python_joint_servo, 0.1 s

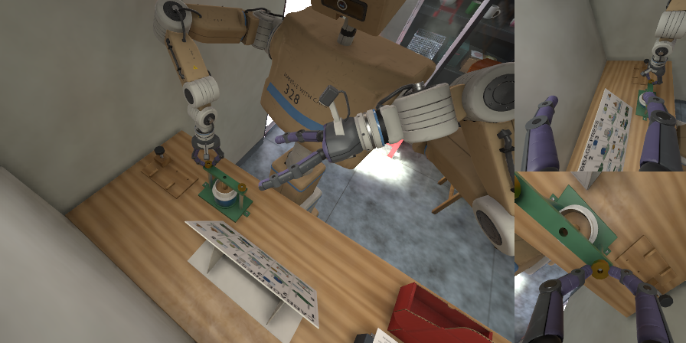R joints 105 20 -124 111 -59 3 -145, 346 -189 183, 0 0 -100, 79 -61 0, 21, tips 0 -19 145, 0 19 146. L joints 105 44 -47 124 -83 6 -159, 406 130 559, 54 -61 -58, -83 -49 -26, 126, tips 0 75 146, 0 -74 147. Torso joints 670. Base. Camera 648 287 902, -46 -37 -81, -71 69 9
right.servo_j([1.832, 0.354, -2.156, 1.941, -1.025, 0.054, -2.528])
right.gripper.move(0.021)
right.move_thumb(0.000, -0.019, 0.145)
right.move_index(0.000, 0.019, 0.146)
left.servo_j([1.827, 0.775, -0.826, 2.160, -1.446, 0.108, -2.767])
left.gripper.move(0.126)
left.move_thumb(0.000, 0.075, 0.146)
left.move_index(0.000, -0.074, 0.147)
torso.move(0.670)
base.move(0.000, 0.000, 0.000)

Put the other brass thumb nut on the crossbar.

right.servo_j([1.790, 0.375, -2.090, 1.937, -1.091, 0.035, -2.007])
right.gripper.move(0.006)
right.move_thumb(0.000, 0.001, 0.136)
right.move_index(0.000, -0.010, 0.132)
